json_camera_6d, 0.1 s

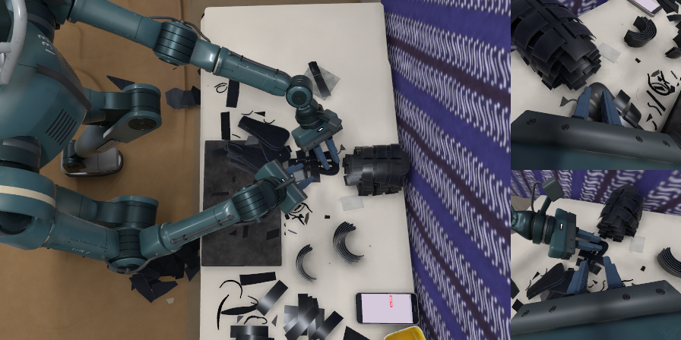R 111 11 1234, 58 -27 77, 62 76 -20, 28. L 188 -22 1328, 41 77 49, -84 53 -13, 20. Camera 1279, -2 -31 -95
{"right": {"position": [0.111, 0.011, 1.234], "rotation": [0.528, -0.595, -0.606, 0.621, 0.758, -0.202], "gripper": 0.028}, "left": {"position": [0.188, -0.022, 1.328], "rotation": [0.366, 0.358, -0.859, -0.835, 0.534, -0.134], "gripper": 0.020}}

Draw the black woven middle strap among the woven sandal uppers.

{"right": {"position": [0.111, 0.011, 1.234], "rotation": [0.528, -0.594, -0.606, 0.621, 0.757, -0.202], "gripper": 0.028}, "left": {"position": [0.188, -0.021, 1.328], "rotation": [0.352, 0.371, -0.859, -0.847, 0.516, -0.124], "gripper": 0.020}}
